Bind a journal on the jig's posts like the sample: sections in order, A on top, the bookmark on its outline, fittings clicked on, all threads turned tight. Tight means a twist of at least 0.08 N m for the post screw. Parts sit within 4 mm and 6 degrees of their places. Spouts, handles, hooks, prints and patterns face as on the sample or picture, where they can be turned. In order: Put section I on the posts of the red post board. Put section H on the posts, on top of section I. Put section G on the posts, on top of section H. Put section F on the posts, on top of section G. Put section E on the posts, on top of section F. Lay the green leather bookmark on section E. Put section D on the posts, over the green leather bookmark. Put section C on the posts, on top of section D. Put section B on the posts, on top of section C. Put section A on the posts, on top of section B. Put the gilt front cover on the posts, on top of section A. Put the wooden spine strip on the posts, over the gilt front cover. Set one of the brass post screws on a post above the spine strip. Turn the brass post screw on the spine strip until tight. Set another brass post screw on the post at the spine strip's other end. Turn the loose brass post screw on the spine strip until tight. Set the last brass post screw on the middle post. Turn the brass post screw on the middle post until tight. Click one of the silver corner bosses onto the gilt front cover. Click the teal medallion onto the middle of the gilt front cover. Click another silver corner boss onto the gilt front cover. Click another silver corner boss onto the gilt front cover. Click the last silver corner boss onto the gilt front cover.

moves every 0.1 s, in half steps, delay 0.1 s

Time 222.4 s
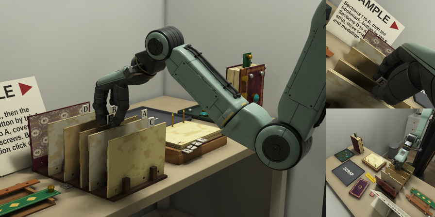C515 R468597575489599509423486563009t520542648i531570650m508571650r486548580e564589517

hold
R500500500t500501501i500498501m500496500
Rt500503501i500496501m500495500
Rt500504500i500495500m500495500
Rt500505500i500493500m500494500
Rt500505499i499496499m500497499
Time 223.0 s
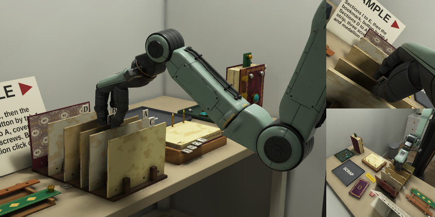C515 R468597575489599509423486563003t520544649i531567651m508567650r486548580e564589517

Rt501515495i498493497m499494496r500500497
R500490500t502524490i497490495m499491494r500500496
R498472501497500500500t503526489i497488495m499489494
R500454503497500497500i497487495m499487494r500500497
R504442507497500497500r500500497
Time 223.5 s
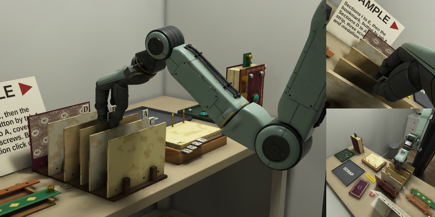C515 R468594575489599508423486563000t520547648i531565650m509565650r486548576e563589518

R517438523r500500497
R539444548r500501497
R554458569r500501497
R563474580
R567488582r500501497
